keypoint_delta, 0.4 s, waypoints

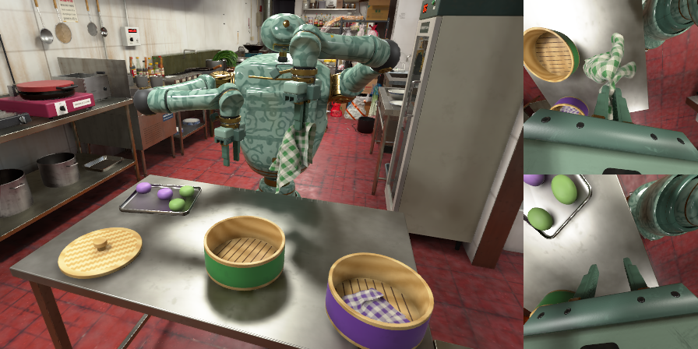R -98 400 987, 1 100 1, 53 -1 85, 45. L 111 237 848, 0 100 0, 69 0 73, 9. Base. Camera 554, 1 42 91, 100 -1 0

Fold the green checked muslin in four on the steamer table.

L484553516498500496504500503 B500500500
